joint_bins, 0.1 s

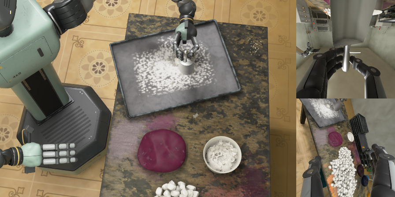R joints 74 57 -41 125 -67 14 121, 495 -79 439, 28 78 -57, 59 33 74, 126, tips 0 -75 145, 23 74 147, 0 74 147, -23 74 147. L joints 126 125 -130 88 -35 66 -51, 396 547 260, 75 -67 3, 66 75 4, 13, tips 0 18 145, 23 -12 146, 0 -13 146, -23 -14 146. Torso joints 731. Camera 996 -52 1848, -31 21 -93, 61 80 -2

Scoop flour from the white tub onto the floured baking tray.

130 128 126 127 128 129 94 255 128 128 128 128 128 128 128 128 128 128 128 128 132 121 126 133 131 116 131 0 128 128 128 128 128 128 128 128 128 128 128 128 128
